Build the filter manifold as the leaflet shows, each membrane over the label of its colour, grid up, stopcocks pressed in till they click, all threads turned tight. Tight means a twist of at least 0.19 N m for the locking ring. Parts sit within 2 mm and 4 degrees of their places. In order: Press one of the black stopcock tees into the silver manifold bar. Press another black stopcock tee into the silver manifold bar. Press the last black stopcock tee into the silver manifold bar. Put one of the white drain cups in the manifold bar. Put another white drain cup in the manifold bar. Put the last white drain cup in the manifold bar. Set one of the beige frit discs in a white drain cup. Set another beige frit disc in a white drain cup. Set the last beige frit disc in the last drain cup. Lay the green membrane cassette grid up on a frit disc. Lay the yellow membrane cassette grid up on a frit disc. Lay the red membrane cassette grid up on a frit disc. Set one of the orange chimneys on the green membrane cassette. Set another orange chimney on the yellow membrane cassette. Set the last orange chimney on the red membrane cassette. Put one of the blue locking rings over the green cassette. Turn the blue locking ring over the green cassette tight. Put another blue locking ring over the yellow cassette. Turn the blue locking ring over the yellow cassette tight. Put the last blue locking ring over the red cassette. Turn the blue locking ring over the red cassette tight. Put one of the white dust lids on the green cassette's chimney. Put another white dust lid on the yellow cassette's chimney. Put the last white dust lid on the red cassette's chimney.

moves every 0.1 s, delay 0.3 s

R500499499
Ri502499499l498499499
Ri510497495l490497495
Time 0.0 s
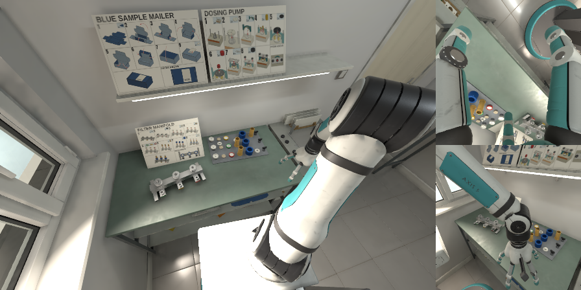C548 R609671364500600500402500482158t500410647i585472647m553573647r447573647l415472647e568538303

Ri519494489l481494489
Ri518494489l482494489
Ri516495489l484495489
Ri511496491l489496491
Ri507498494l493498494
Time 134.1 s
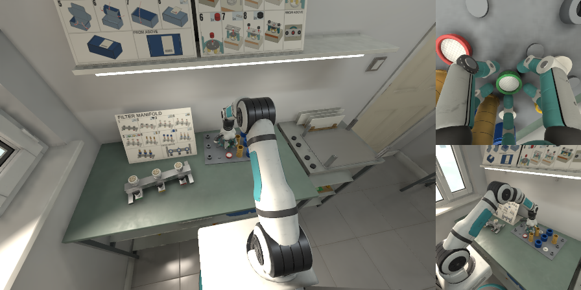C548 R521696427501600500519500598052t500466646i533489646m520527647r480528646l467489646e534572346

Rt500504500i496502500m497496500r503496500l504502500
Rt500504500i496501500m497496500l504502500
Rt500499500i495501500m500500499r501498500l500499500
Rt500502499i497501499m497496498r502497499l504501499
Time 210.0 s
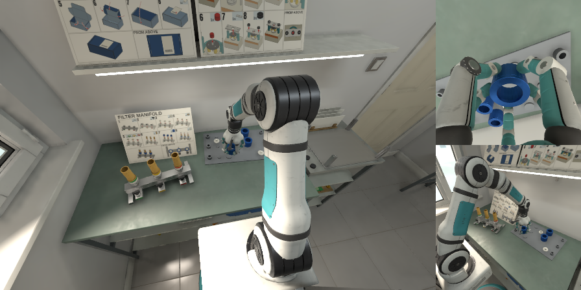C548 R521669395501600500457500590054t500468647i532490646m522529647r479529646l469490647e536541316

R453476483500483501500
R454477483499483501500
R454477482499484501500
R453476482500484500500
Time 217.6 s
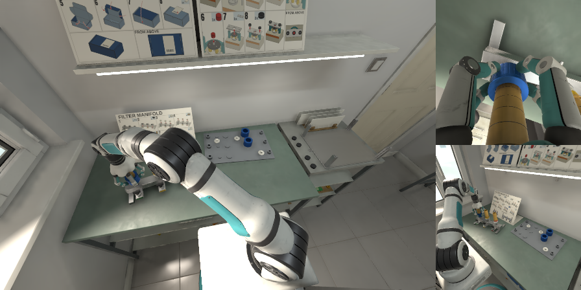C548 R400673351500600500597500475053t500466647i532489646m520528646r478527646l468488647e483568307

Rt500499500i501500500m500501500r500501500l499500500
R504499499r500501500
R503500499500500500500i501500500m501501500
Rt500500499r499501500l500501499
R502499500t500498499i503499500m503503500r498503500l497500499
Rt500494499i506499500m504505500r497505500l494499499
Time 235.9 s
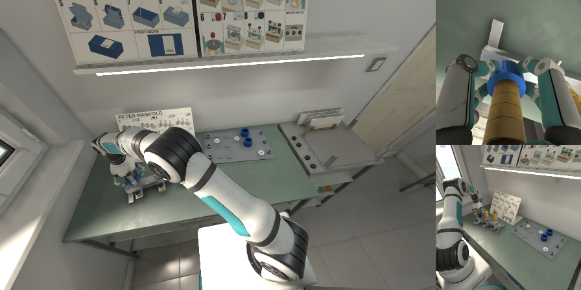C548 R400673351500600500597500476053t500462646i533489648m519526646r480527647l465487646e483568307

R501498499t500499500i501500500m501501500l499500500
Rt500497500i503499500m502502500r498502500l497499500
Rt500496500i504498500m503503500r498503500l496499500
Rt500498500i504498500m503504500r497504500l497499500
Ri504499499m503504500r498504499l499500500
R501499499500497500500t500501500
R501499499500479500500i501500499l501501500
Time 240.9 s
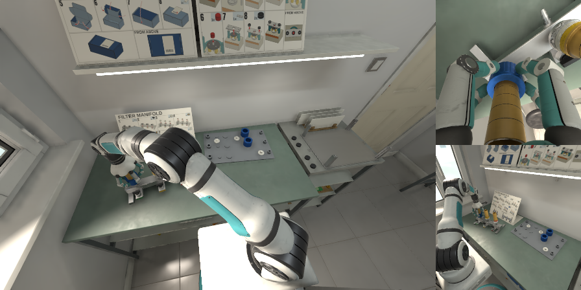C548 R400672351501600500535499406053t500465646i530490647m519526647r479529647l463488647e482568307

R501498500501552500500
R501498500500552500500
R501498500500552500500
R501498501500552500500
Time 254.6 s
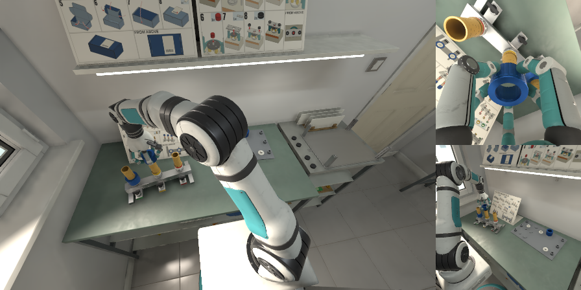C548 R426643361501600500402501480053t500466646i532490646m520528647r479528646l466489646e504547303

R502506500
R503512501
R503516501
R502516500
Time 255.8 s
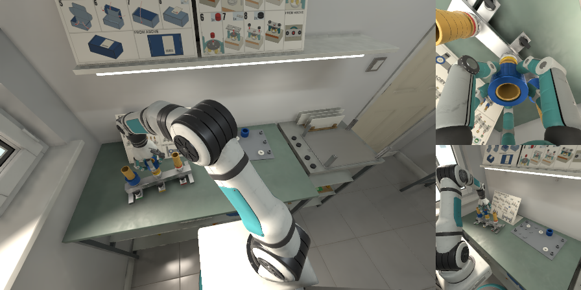C548 R426657361500600500402500480053t500466646i532490646m520528647r479528646l466489646e501550306

R502523499
R502519499
R502515499
R502513499
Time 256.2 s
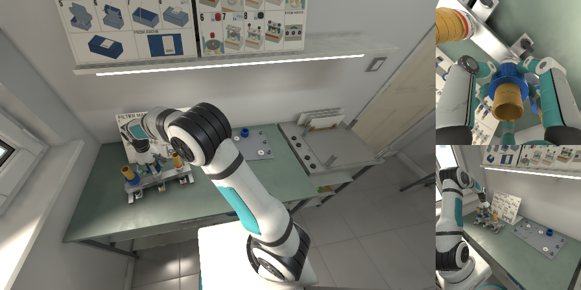C548 R426667361500600500402500480053t500466646i532490646m520528647r480529646l467489646e498553308

hold
hold
R501500500
hold
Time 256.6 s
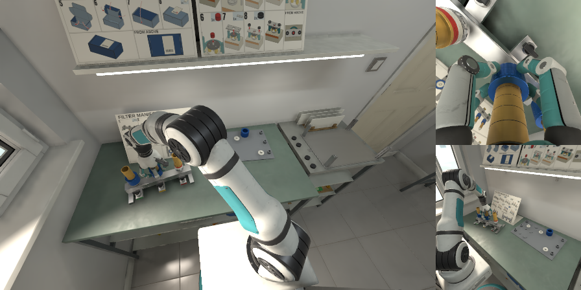C548 R426673361500600500402500480053t500466646i532490646m520528647r480528646l467489646e496556310

hold
R501500500501522500500
R501499500501544500500
R501499500500552500500
R501500500500553500500
R501499500500554500500
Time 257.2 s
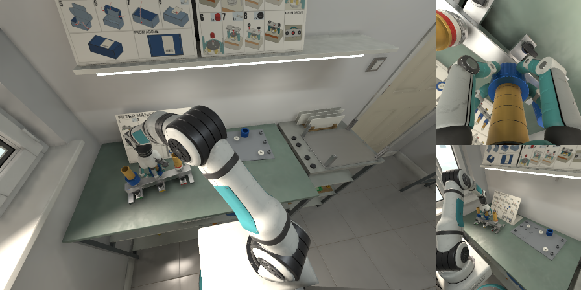C548 R426673361500600500400500502053t500466646i532490646m521527647r480529646l467490646e496556310

R501499500500554500500
R501499500501554500500
R501499500501553500500
R501499500500553501500
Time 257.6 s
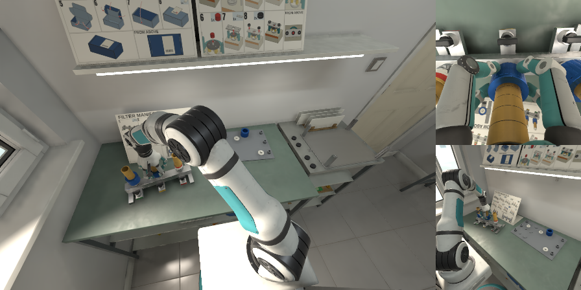C548 R426673361500600500431500572053t500466646i532489647m521527647r480529646l467489646e496556310

R501499500500553501500
R501499500500553500500m492494497r504491497l509503497
R501499500500553500500
R501499500500553500500
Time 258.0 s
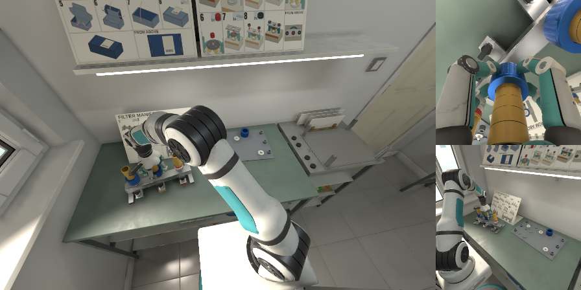C548 R426673361500600500493500600053t500466646i532489647m521527646r480528646l467489646e496556310

R502499499500553500500
R502499499500553500500
R501499499500553501500
R501499499500553501500
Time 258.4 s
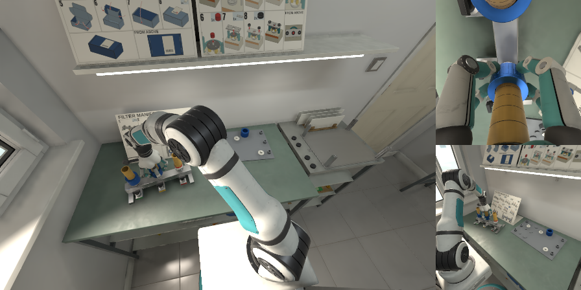C548 R426673362500600500573500568053t500466646i532490646m519528646r479528646l467489646e496556310

R501499499500553500500
R501499499500548500500
R501499499500529500500m494493497r506493497
hold
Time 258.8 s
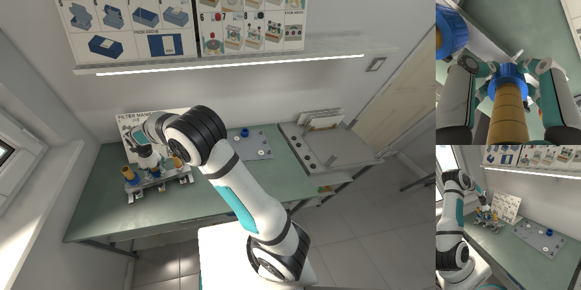C548 R426673361500600500600500496053t500466646i532490646m519528646r479528646l467489646e496556310

hold
R501499499500500501500m494493497l508504497
Rt500503499i497501499m497497499r502496499l504502499
Rt500499500i500500501m499500500r500499500l500499500
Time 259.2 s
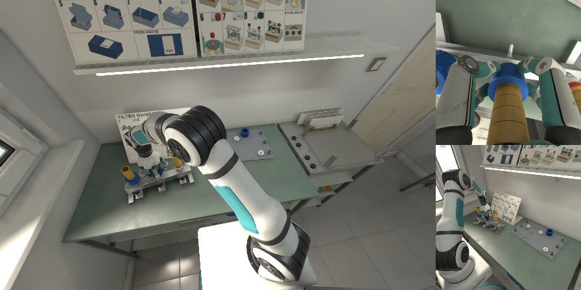C548 R426673361500600500592500461053t500466646i532490646m520528646r480528646l467489646e496556310

Ri501500500m500501500r500501500
Rt500499500m500501500r500501500l499500500
Rt500499500i501500500m500501500r499501500l499500500
Rt500498500i501499500m501501500r499501500l498500500
Rt500496500i504498500m503503500r497503500l496499500
Rl497499500
Ri504499500m502503500
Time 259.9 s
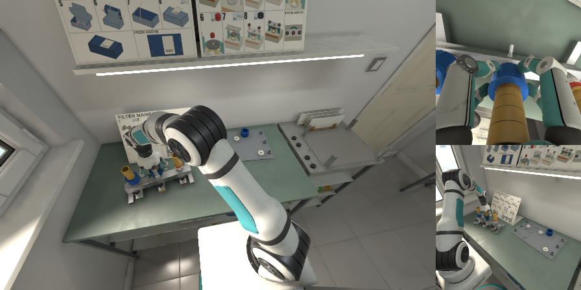C548 R426673361500600500592500461057t500464646i534489647m521530647r479530647l465488646e496556310

Rt500499500
R501497500t500499500
R501496499
R501496499500486500500l499500500
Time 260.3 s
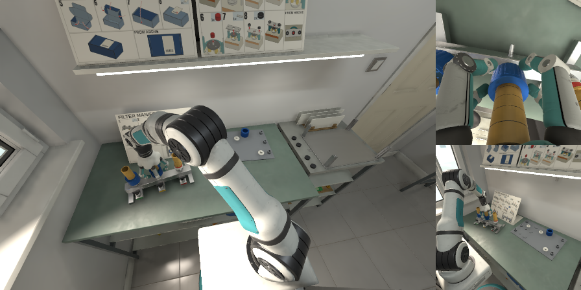C548 R426673361500600500592500461065t500460646i538488647m524533647r476533647l462487646e496556310

R502497499500465500500
R501498500501452500500
R501499499501448500500
R501499499500447500500
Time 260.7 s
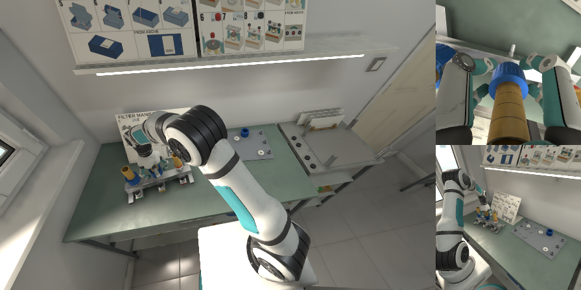C548 R426672361500600500599500485066t500459647i539488647m524533647r476533647l461487646e496556310

R501499499500447500500
R501499500500448500500
R501499499500448500500
R502499499500447500500
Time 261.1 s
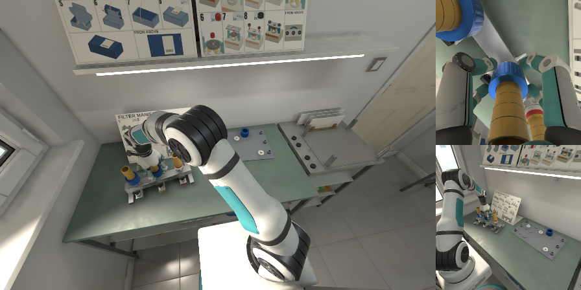C548 R426672361500600500586500551066t500459647i539488647m524533647r476533647l461487646e496555309

R502499499500447500500
R501498499501448500500
R501498499501448500500
R501499499500447500500
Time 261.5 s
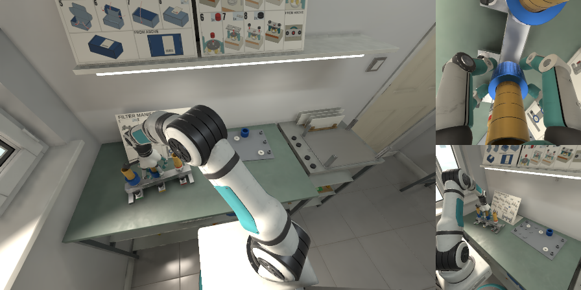C548 R426672361500600500525500597066t500459647i539488647m524533647r476533647l461487646e496556309

R501499500500447499500
R501499500500447499500
R501499499500447500500
R501499499500448500500
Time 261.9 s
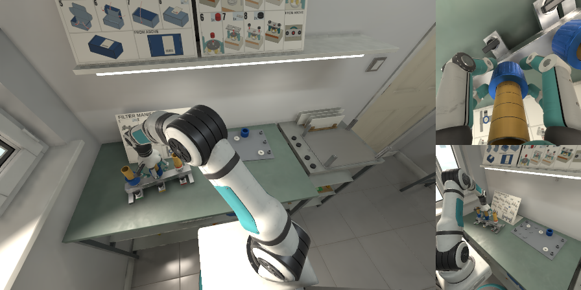C548 R426672361500600500449500586066t500459647i539488647m524533647r476533647l461487646e496555309

R501498499500448500500
R501499499500447500500
R501499499500447500500
R502499499500448500500
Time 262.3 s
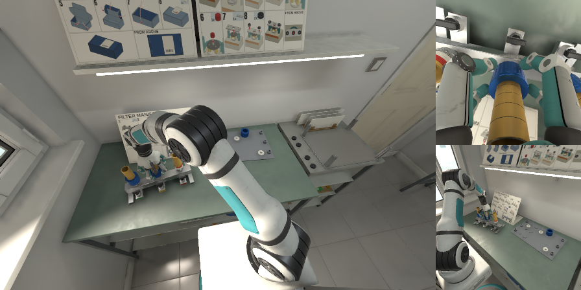C548 R426672361500600500401500515066t500459647i539488647m524533647r476533647l461487646e496556310

R501498499501448500500
R501498499501447500500
R501499499500447500500
R502499499500447500500
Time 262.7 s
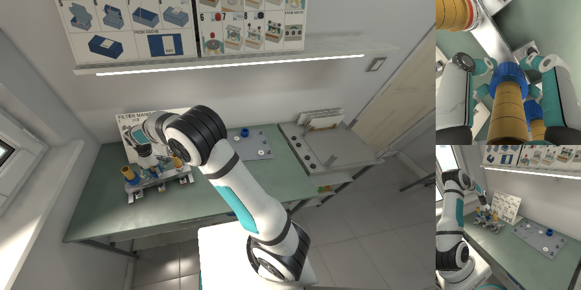C548 R426672361500600500414500449066t500459647i539488647m524533647r476533647l461487646e496556310

R501499500500447500500
R501499499500448500500
R501499499500448500500
R501498499500447500500
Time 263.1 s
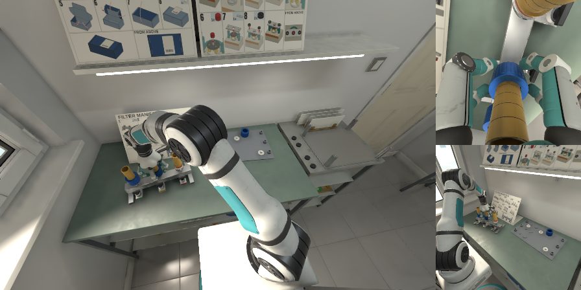C548 R426672361500600500476500403066t500459647i539488647m524533647r476533647l461487646e496555309

R501498499500454500500
R501499499501474500500
hold
R502499499500499500500
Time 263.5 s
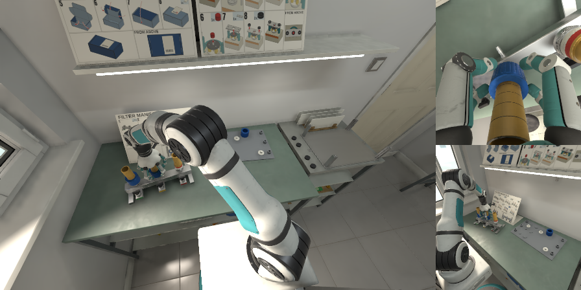C548 R426672361500600500551500414066t500459647i539488647m524533647r476533647l461487646e496556309

R502499500t500502500i497501500m498497500r502498500l502501500
Rt500505500i494502500m497495500r503496500l504501500
Rm497495500r503496500
Rt500505500i494502500m497495500r503496500l504501500
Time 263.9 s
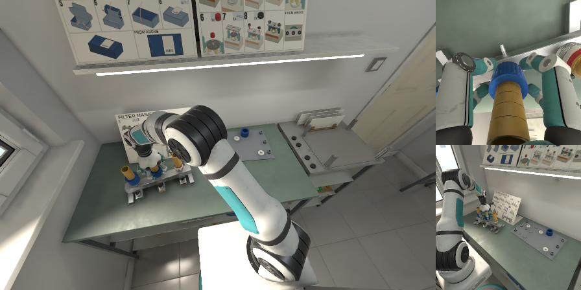C548 R426672361500600500563500423066t500459647i539488647m524533647r476533647l461487646e496556309

Rt500505500i494502500m496495500r501498500l504502500
Rt500505500i499500499m499499499r500500499l504502500
Rt500501500i496501499m497497499r502497499l501501500
Rt500504498i492503497m495492496r506492497l506502498
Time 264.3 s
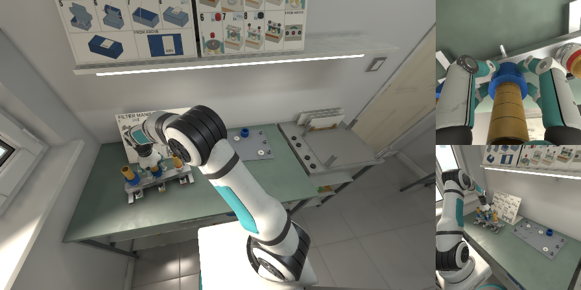C548 R426672361500600500563500422055t500465647i533490647m521528648r478530647l465489646e496556310

Rt500506497i488504496m492489495r508490496l509502497
Ri489504496
R501498499500506501500m493491496
R501498499500526501500r507492497l508503497
R501498499500544500500
R501498499500552500500i490504496
R500498499500553500500
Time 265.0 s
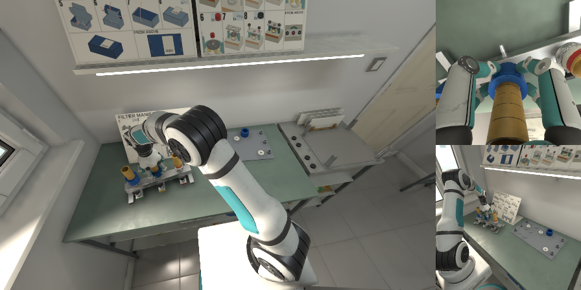C548 R426672361500600500561500420053t500466646i532490647m520527647r479529646l467489646e496556309

R500498499500553501500
R500498499500553501500
R501498500500553500500
R501498500500552500500
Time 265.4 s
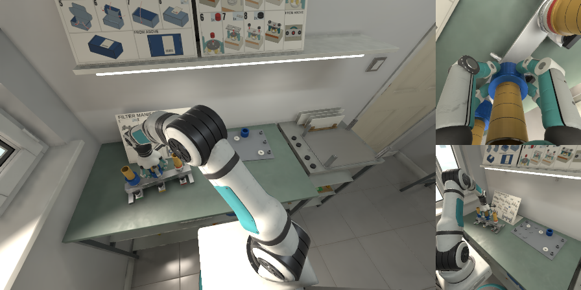C548 R426673361500600500493500400053t500466646i532489647m521527647r479529647l467489646e496556309

R500498500500552500500
R501498500500553501500
R501498500501553501500
R501498500500553500500i490505496m492492496r505492497l508501497
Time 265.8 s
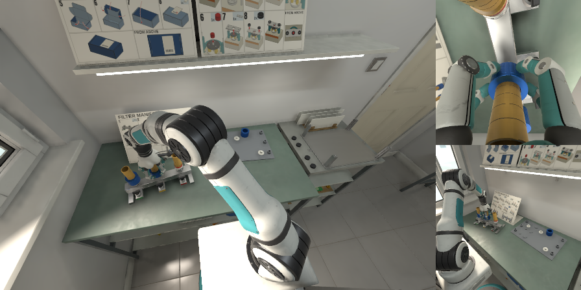C548 R426673361500600500425500434053t500466646i532489647m521527647r480529647l467489646e496556310

R501498500500553500500
R501498500500553500500
R501497500500553501500
R501497500500553501500
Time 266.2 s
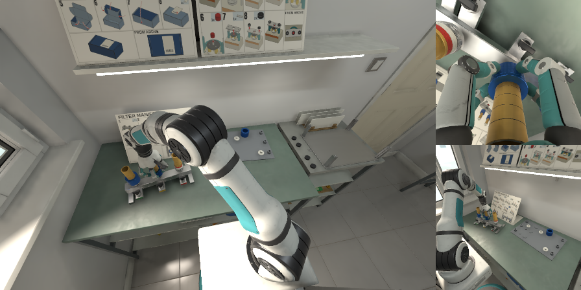C548 R426673361500600500400500507053t500466646i532489647m521527647r479529647l467489646e496556310

R501497500501552500500
R502497500500552500500
R502497500500553500500
R502497500500553500500
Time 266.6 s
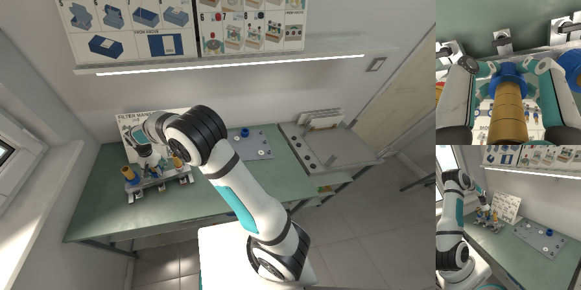C548 R426673361500600500435500576053t500466646i532490647m520527647r479528647l467488646e496556310

R502497500500553500500
R502497500500553501500
R502497499501553500500
R502497499500553500500t500507498i490505496m493492497r507493497l508503497
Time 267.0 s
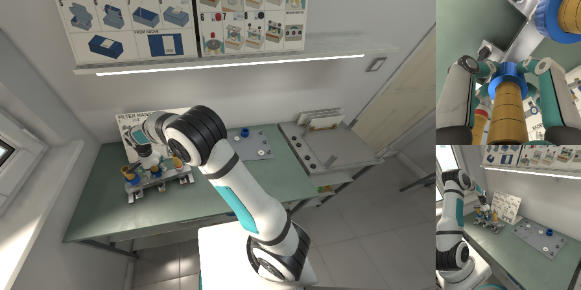C548 R426673361500600500507500600053t500466646i532490647m520527647r479528647l467488646e496556309

R502497499500553500500
R502497499500552500500
R501497499500552500500
R501497499500553500500
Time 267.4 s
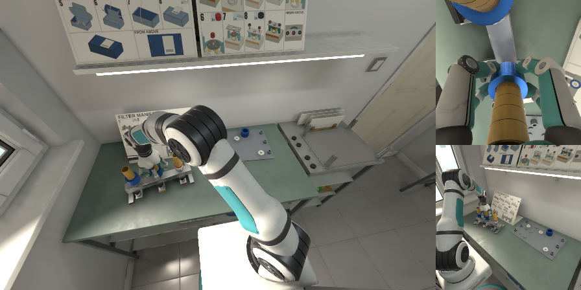C548 R426673361500600500582500557053t500466646i532489647m520527647r479528647l467488646e496556309

R501497499500552500500
R501497499501535500500
R501497499501514501500
hold
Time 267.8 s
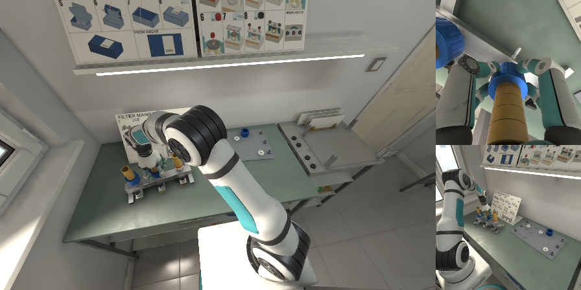C548 R426673361500600500600500492053t500466647i532490647m520527647r479528647l467489646e496556309

R501497499500500500500
hold
Rt500506498i492504497m494493497r506493497l507502498
Rt500502499i496502499m497497499r503497499l503501499
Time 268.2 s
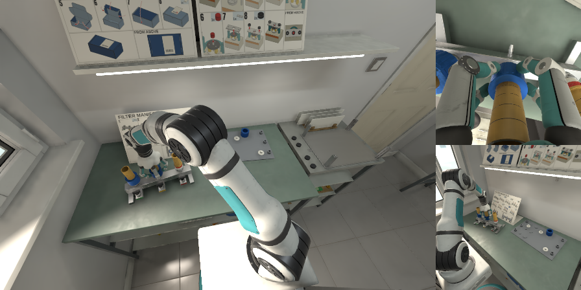C548 R426673361500600501592501461053t500466647i532490647m520528647r479529647l467489646e496555309

Rt500499500i501500500m500501500r500501500l499500500
hold
Rt500499500m500501500r500501500l499500500
Rt500499500i501500500r499500500
Rt500498500i502499500m501501500r498502500l498499500
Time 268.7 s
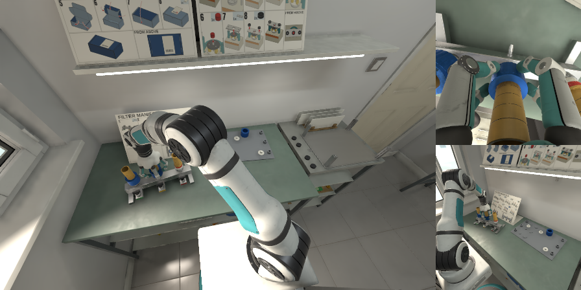C548 R426673361500600501592500461056t500465647i533489647m521529648r478530647l466489646e496556309

Rt500495500i506498499m504505499r497504499l495498500
Rr498503499
Ri503499500m502503499l498499500
R502499499500499500500
R502499499500482500500
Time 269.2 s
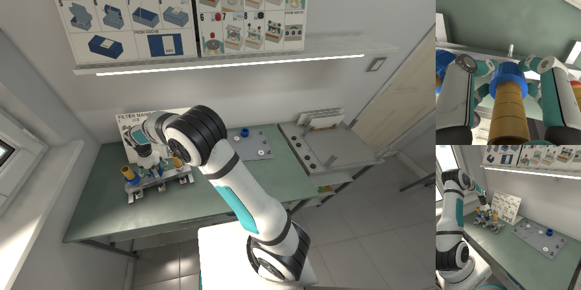C548 R426672361500600501592500461063t500461647i537488647m523532647r476532647l462488646e496556309

R501499499500461500500
R501498499500450500500
R501498499500448500500
R501499499500448500500
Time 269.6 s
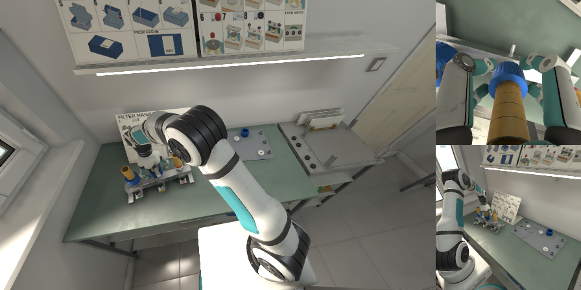C548 R426672361500600501598500479067t500459647i539488647m525534647r476533646l461487646e496555309

R501499500500448500500
R501499500500447500500
R502499499500447500500
R502499499500447500500
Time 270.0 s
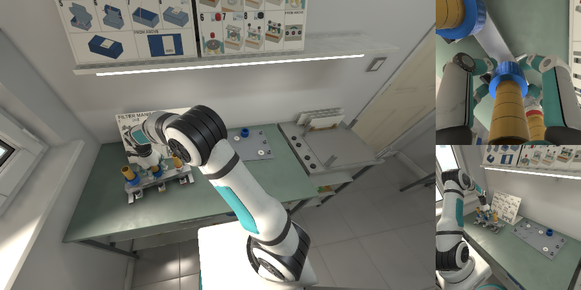C548 R426672361500600500584500554067t500459647i539488647m525534647r476533646l461487646e496555309

R501498499500448500500
R501498499500448500500
R501499499500447500500
R501499499500447500500
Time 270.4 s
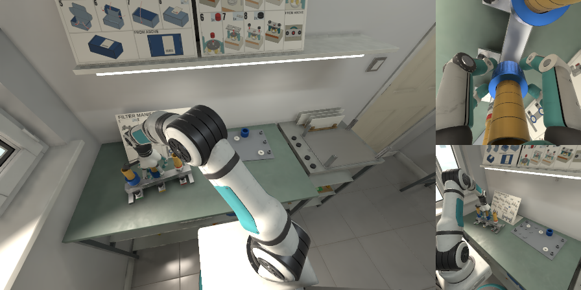C548 R426672361500600500512500599067t500459647i539488647m525534647r476533646l461487646e496555309

R501499500501447500500
R501499499501447500500
R501498499500448500500
R501498499500448500500m500499500
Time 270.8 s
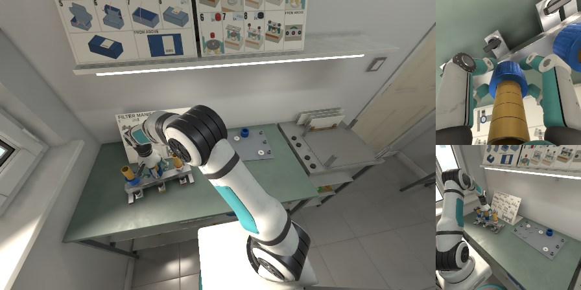C548 R426672361500600500437500578067t500459647i539488647m525534647r476533646l461487646e496555309

R501499499500447500500
R501499499500447499500
R501499499501448499500
R501499499501448500500
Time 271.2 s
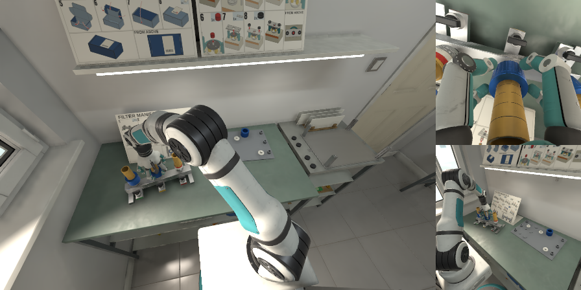C548 R426672361500600500401499511066t500459647i539488647m525533647r476533646l461487646e496555309

R502499499500447500500
R502498500500447500500
R501499500500447500500
R501499499500448500500
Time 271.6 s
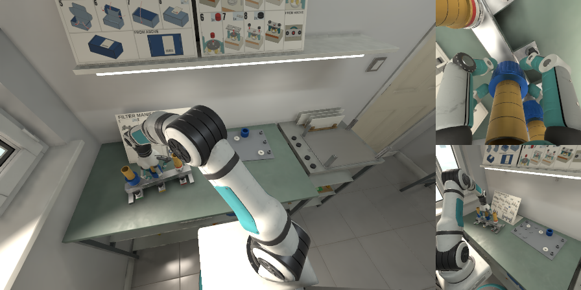C548 R426672361500600501416500445066t500459647i539488647m525533647r476533646l461487646e496556309

R501499499500448500500
R501498499500447500500
R501498499500447500500
R501499499500447500500
